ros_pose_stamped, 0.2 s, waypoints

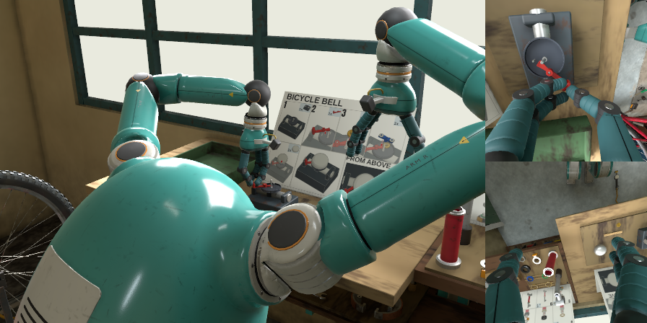R 404 -172 282, 0 0 -100, 0 100 0, 126, tips 0 -75 146, 12 74 147, -12 74 147. L 453 254 95, -9 1 -100, -99 -4 9, 0, tips 0 9 146, 12 -7 146, -12 -3 145. Base. Camera -365 -621 603, 63 70 -35, 74 -68 -3
right_pose: {position: {x: 0.4045, y: -0.1722, z: 0.2818}, orientation: {x: 0.001, y: 1.000, z: 0.000, w: 0.000}}
right_gripper: {position: 0.1261}
right_thumb: {thumb_x: 0.0000, thumb_y: -0.0749, thumb_z: 0.1456}
right_index: {index_x: 0.0115, index_y: 0.0736, index_z: 0.1467}
right_middle: {middle_x: -0.0115, middle_y: 0.0736, middle_z: 0.1467}
left_pose: {position: {x: 0.4532, y: 0.2537, z: 0.0951}, orientation: {x: 0.721, y: -0.691, z: -0.037, w: 0.029}}
left_gripper: {position: 0.0000}
left_thumb: {thumb_x: 0.0000, thumb_y: 0.0086, thumb_z: 0.1455}
left_index: {index_x: 0.0115, index_y: -0.0073, index_z: 0.1459}
left_middle: {middle_x: -0.0115, middle_y: -0.0031, middle_z: 0.1450}
base: {forward: 0.0000, left: 0.0000, turn_left: 0.000}

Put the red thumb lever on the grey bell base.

right_pose: {position: {x: 0.4045, y: -0.1722, z: 0.2817}, orientation: {x: 0.001, y: 1.000, z: 0.000, w: 0.000}}
left_pose: {position: {x: 0.4532, y: 0.2536, z: 0.0950}, orientation: {x: 0.721, y: -0.691, z: -0.037, w: 0.029}}
left_thumb: {thumb_x: 0.0000, thumb_y: 0.0106, thumb_z: 0.1455}
left_index: {index_x: 0.0115, index_y: -0.0093, index_z: 0.1459}
left_middle: {middle_x: -0.0115, middle_y: -0.0051, middle_z: 0.1450}
base: {forward: -0.0001, left: 0.0002, turn_left: 0.000}
